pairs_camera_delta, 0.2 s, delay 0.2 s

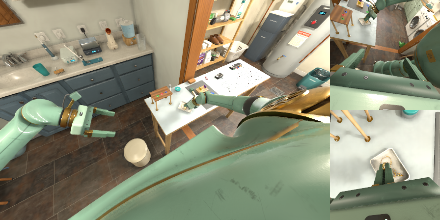R 165 -39 872, -40 17 90, 69 -59 42, 4. L -223 55 458, 80 21 56, 34 61 -71, 110. Camera 739, 0 -57 -82

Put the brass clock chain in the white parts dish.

R: position x=+0 y=+5 z=+8 rotation rx=+0.1 ry=+0.5 rz=-0.3 grip=-4 | L: position x=+0 y=+0 z=+0
